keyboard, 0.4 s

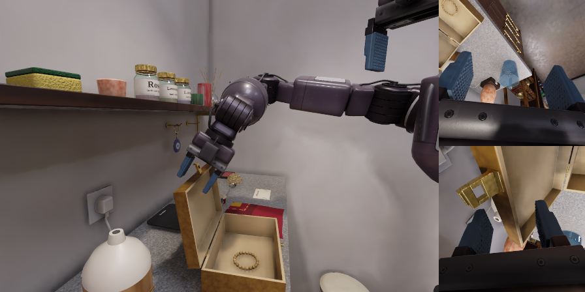R -54 150 465, -50 86 -5, 85 49 -17, 57. L 265 -80 290, 0 100 0, 47 0 -88, 94. Camera 390, 0 15 99, 100 -1 0

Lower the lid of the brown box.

R> a3 f20 s7 i2 e1 j1 x8
